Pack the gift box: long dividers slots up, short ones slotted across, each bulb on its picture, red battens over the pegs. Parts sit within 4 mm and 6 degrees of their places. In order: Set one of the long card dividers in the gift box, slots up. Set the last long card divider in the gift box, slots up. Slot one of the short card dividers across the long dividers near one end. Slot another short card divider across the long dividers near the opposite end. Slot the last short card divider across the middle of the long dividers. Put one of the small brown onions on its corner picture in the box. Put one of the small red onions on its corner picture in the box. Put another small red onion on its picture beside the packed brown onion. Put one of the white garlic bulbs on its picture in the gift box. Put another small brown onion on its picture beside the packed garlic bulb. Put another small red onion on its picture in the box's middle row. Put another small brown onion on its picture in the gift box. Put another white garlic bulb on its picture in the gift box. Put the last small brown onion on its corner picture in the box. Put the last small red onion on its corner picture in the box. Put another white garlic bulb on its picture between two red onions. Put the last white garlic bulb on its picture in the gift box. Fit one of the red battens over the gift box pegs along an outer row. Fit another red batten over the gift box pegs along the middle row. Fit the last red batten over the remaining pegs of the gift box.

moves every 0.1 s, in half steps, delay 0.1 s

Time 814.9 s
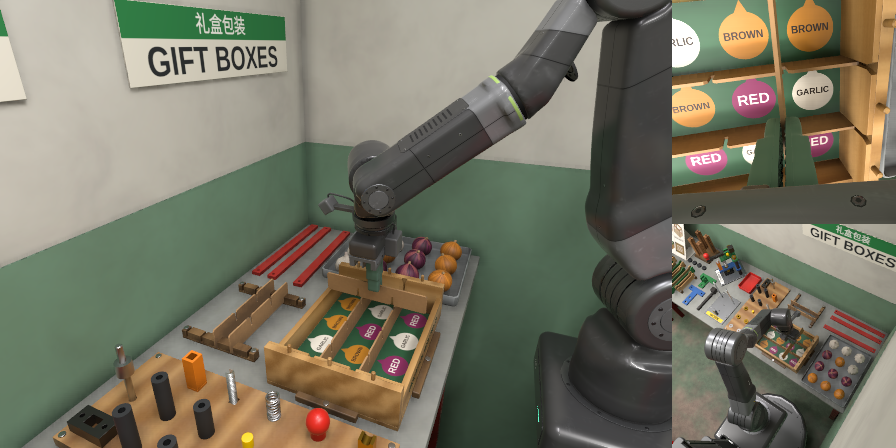C524 R518601411504599510543489590002e577480379

R508504508485500506500
R502500501
hold
hold
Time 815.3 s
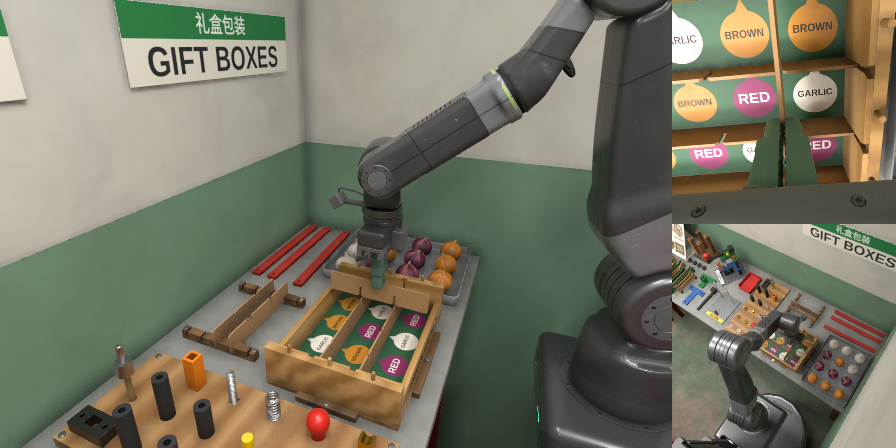C524 R519601413499600500543500590002e580479383

R502506499
R502516501500498500500
R501532502
R500546500
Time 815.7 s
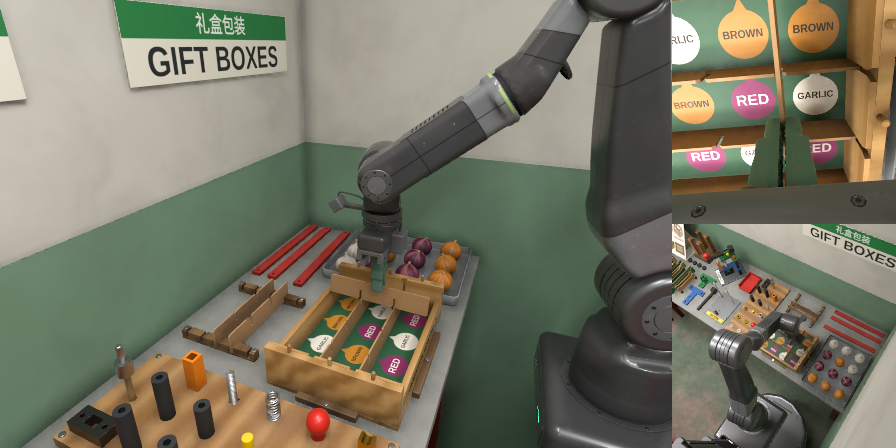C524 R519604413500600500542500591002e579480383

R500548500
R502540499
R502522499
R502506499
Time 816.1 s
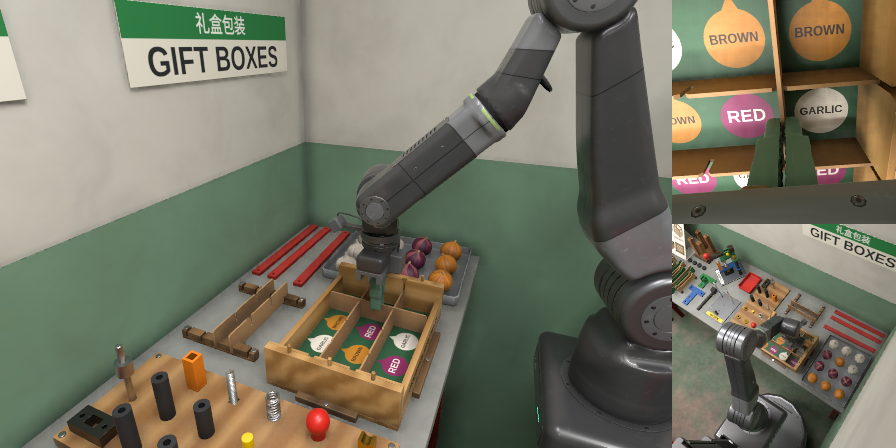C524 R519614413500600500542500591003e571483385

hold
hold
R502500499
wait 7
R502498499500500500512
hold
R500500500
hold
hold
hold
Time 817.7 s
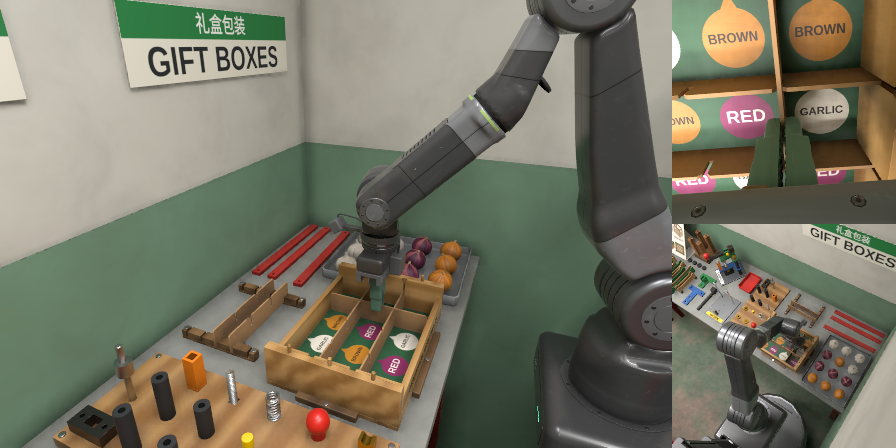C524 R519614413500600500542500591002e570483385

hold
hold
R502492499
R498472499500504500500
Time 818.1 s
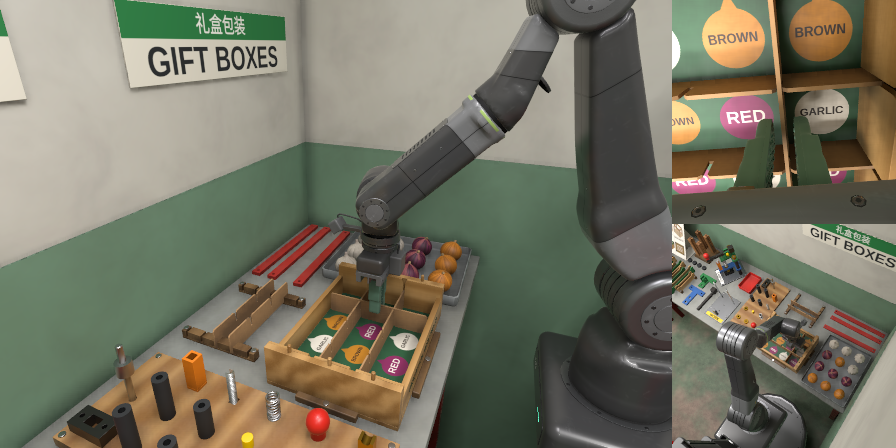C524 R519614413500600500542500591014e570483385

R489454499501510502500
R466454499501528502500
R444464501500546500500
R430476500499556498500
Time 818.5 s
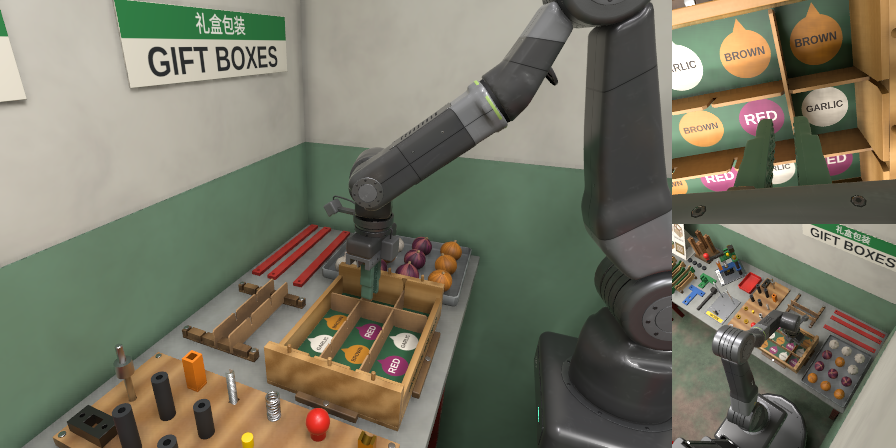C524 R514605413499600500556500583014e574481384

R425484500500562500500
R423490500500564500500
R425494500498564501500
R425498500499562502500
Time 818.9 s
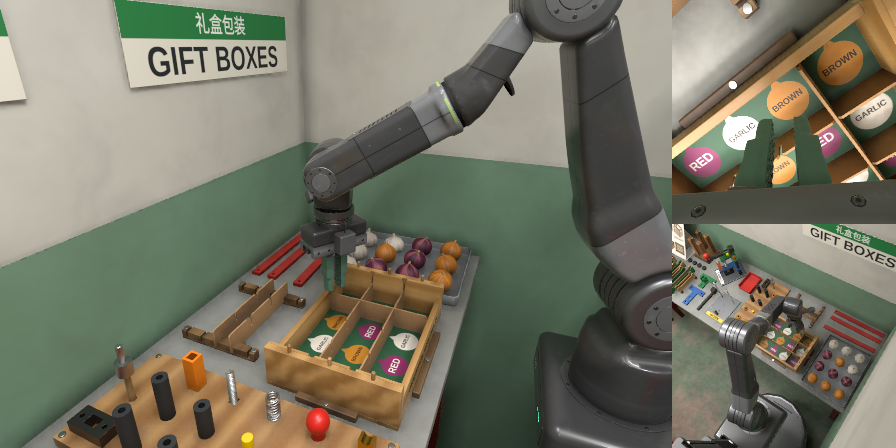C524 R497602413500600500587500549014e565485384

R425498500501562502500
R425500500500562500500
R425504500500564500500
R425508500501564502500
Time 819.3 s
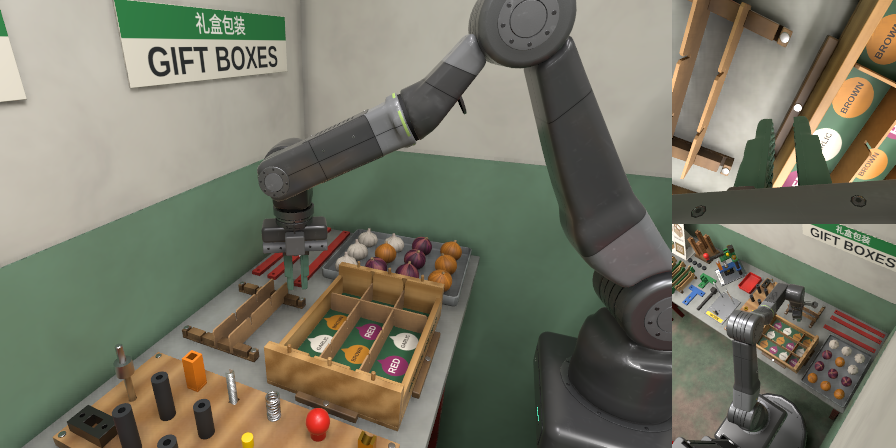C524 R480602413500600500600500503014e554492385

R429512499501560502500
R444520499500548500500
R461522500500534500500
R482512501501518502500
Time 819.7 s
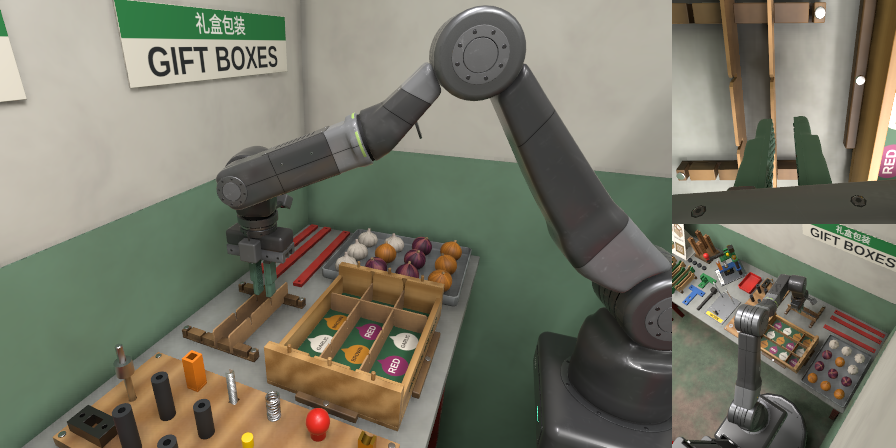C524 R466606413501600500593499462014e543501385

R496502499
hold
hold
R502516501
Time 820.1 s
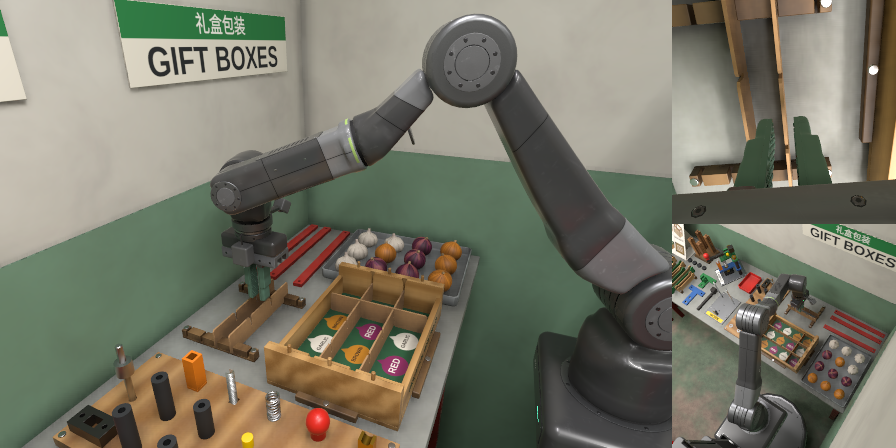C524 R464607413500600500591500458014e540503385

R502532501
R502538499
R502532499
R502518499
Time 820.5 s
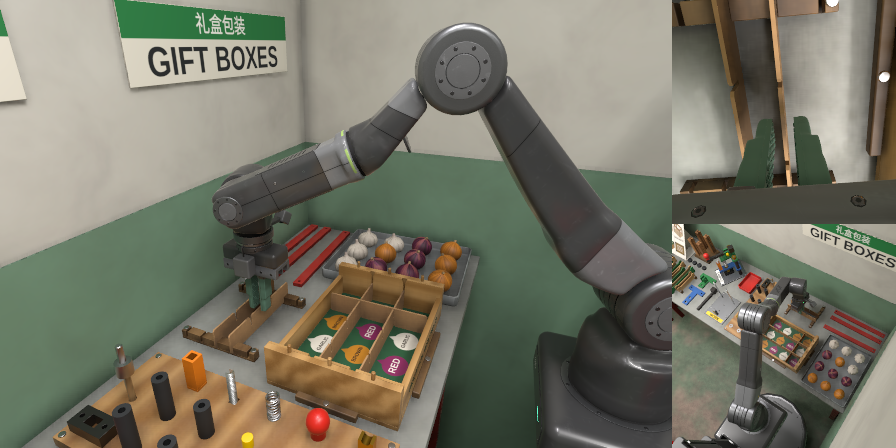C524 R464614413500600500591500458014e538505386

hold
hold
R502498501498500501486
hold
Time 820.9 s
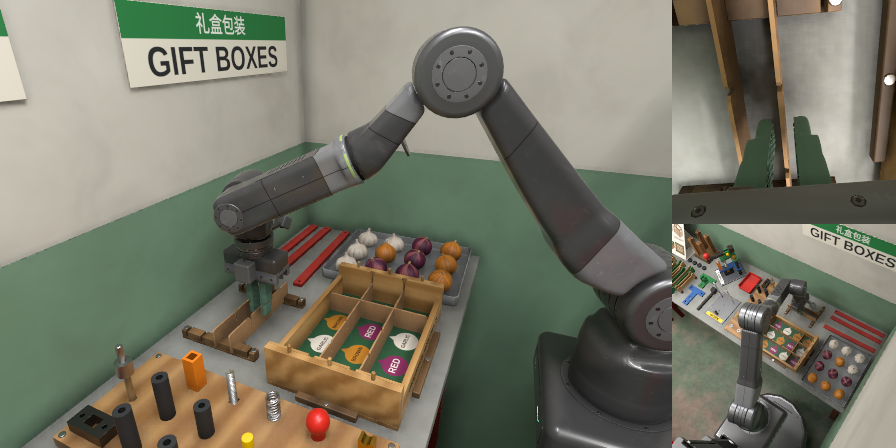C524 R464615413500600500591500458014e537506386

hold
hold
hold
hold
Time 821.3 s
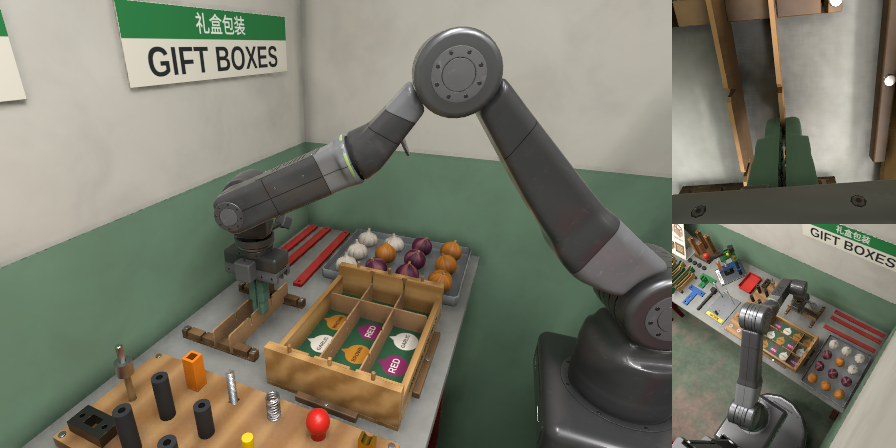C524 R464615413500600499591500458002e537506386

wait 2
R504470499502500499505
R508440498501496498500
R525432491504480491500
R542442487505464482500
